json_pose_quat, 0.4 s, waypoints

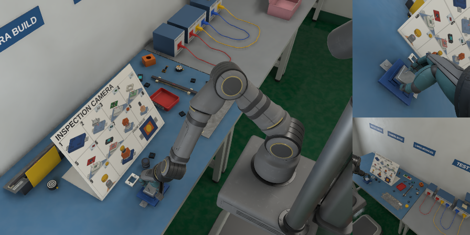R 406 227 33, -7 -5 -100, 100 -2 -7, 39, tips 12 11 104, 17 62 105, 3 63 105. Base. Camera 13 707 1092, 34 -57 -75, -86 -52 0
{"arm": {"position": [0.406, 0.227, 0.033], "rotation": [0.004, -0.711, -0.702, 0.042], "gripper": 0.039, "thumb": [0.012, 0.011, 0.104], "index": [0.017, 0.062, 0.105], "middle": [0.003, 0.063, 0.105]}, "base": [0.000, 0.000, 0.000]}

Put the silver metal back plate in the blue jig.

{"arm": {"position": [0.405, 0.225, 0.028], "rotation": [-0.001, -0.712, -0.702, 0.005], "gripper": 0.024, "thumb": [0.014, 0.034, 0.100], "index": [0.017, 0.048, 0.102], "middle": [0.003, 0.056, 0.104]}}
